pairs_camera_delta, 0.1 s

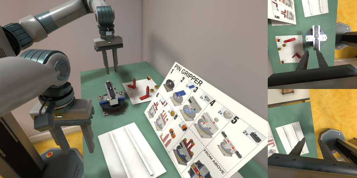R -163 175 421, 3 83 55, -100 4 -1, 64. L -115 -96 746, 3 84 55, -91 25 -33, 33. Base. Camera 519, -3 -84 -55

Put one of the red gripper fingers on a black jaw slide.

R: position x=+0 y=+0 z=+0 | L: position x=+37 y=-40 z=+43 rotation rx=-0.4 ry=-10.3 rz=-6.7 | base forward=+0 left=+0 turn_left=+0.0
